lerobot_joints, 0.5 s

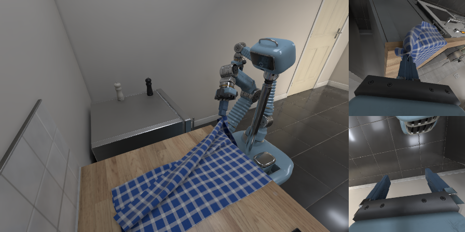R joints -12 12 16 63 -23 114 21, 425 -203 931, 0 0 -100, 0 100 0, 94. L joints 94 -66 -5 104 -28 85 -13, -72 336 980, -51 48 -72, -86 -17 49, 2. Torso joints 238. Camera -575 806 1405, 77 -33 -55, -41 -91 -4
{"right_j1.pos": -11.7, "right_j2.pos": 11.6, "right_j3.pos": 16.5, "right_j4.pos": 63.5, "right_j5.pos": -22.8, "right_j6.pos": 113.5, "right_j7.pos": 20.6, "right_grip.pos": 100, "left_j1.pos": 94.0, "left_j2.pos": -65.9, "left_j3.pos": -4.8, "left_j4.pos": 104.2, "left_j5.pos": -28.0, "left_j6.pos": 84.9, "left_j7.pos": -12.8, "left_grip.pos": 2, "t1.pos": 238.4}

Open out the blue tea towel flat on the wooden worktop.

{"right_j1.pos": -11.7, "right_j2.pos": 11.6, "right_j3.pos": 16.5, "right_j4.pos": 63.5, "right_j5.pos": -22.8, "right_j6.pos": 113.5, "right_j7.pos": 20.6, "right_grip.pos": 100, "left_j1.pos": 93.0, "left_j2.pos": -67.3, "left_j3.pos": -4.2, "left_j4.pos": 108.0, "left_j5.pos": -25.8, "left_j6.pos": 86.1, "left_j7.pos": -12.5, "left_grip.pos": 0, "t1.pos": 238.4}
